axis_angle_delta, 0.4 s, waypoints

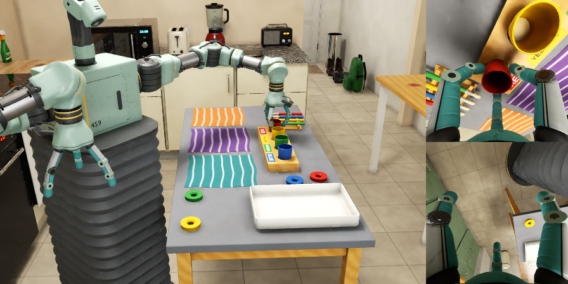R 342 -248 252, 0 0 -100, 0 100 0, 142, tips 0 -82 147, 71 41 147, -71 41 147. L 242 716 65, 0 0 -100, 23 -97 0, 50, tips 0 33 146, 28 -17 146, -29 -16 146. Base. Camera 1195 -689 739, -62 67 -41, 74 67 -3

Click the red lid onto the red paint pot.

right position: 0.0 0.0 0.0; rotation: 0.98 0.19 -0.03 0.1
left position: 0.0 -0.1 0.1; rotation: 0.82 -0.53 -0.19 0.1; gripper: 6.7; thumb: 0.0 0.8 0.0; index: 0.7 -0.5 0.0; middle: -0.8 -0.5 0.1
